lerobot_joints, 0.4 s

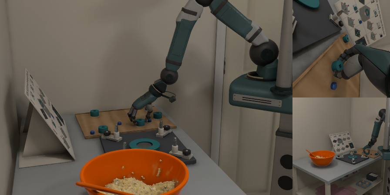R joints -27 41 123 -25 -27, 512 232 32, 23 -19 -95, 66 75 0, 34, tips 15 21 124, 24 71 125, 6 71 126. Torso joints 712. Base. Camera -313 1590 606, 48 -83 -28, -86 -50 0
{"j1.pos": -27.4, "j2.pos": 41.4, "j3.pos": 122.9, "j4.pos": -24.8, "j5.pos": -27.3, "grip.pos": 36, "thumb_x.pos": 15.1, "thumb_y.pos": 21.2, "thumb_z.pos": 124.4, "index_x.pos": 23.7, "index_y.pos": 70.6, "index_z.pos": 125.4, "middle_x.pos": 6.3, "middle_y.pos": 70.6, "middle_z.pos": 125.6, "t1.pos": 712.3, "forward.pos": 0.0, "left.pos": 0.0, "turn_left.pos": 0.0}

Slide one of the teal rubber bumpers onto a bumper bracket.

{"j1.pos": -28.8, "j2.pos": 36.3, "j3.pos": 123.4, "j4.pos": -20.2, "j5.pos": -27.5, "grip.pos": 20, "thumb_x.pos": 15.1, "thumb_y.pos": 26.2, "thumb_z.pos": 123.4, "index_x.pos": 23.7, "index_y.pos": 68.2, "index_z.pos": 124.4, "middle_x.pos": 6.3, "middle_y.pos": 66.7, "middle_z.pos": 124.5, "t1.pos": 712.4, "forward.pos": 0.0, "left.pos": 0.0, "turn_left.pos": 0.0}
